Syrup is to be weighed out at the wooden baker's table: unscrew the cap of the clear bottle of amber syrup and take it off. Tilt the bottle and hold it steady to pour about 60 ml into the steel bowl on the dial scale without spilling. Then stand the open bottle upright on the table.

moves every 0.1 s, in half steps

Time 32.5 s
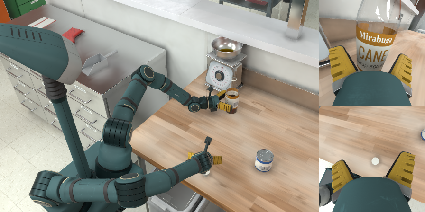C541 R526801498516570570597500477087e458735414 L570814608600500508508500400087e459757596

hold
L493500499
L480498500
L462494499
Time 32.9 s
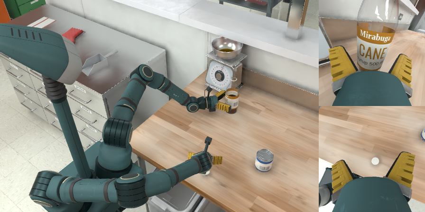C541 R526801498516570570597500477087e458735414 L568814607600500508508500400087e458757597

L442492496
L427488496
L418480496e448456505
L420470495
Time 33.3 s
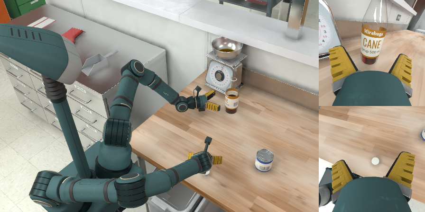C541 R526801498516570570597500477087e458735414 L552811606600500508508500400087e448750598

R500500500 L422460496
L436460497
L455468497
L477482497
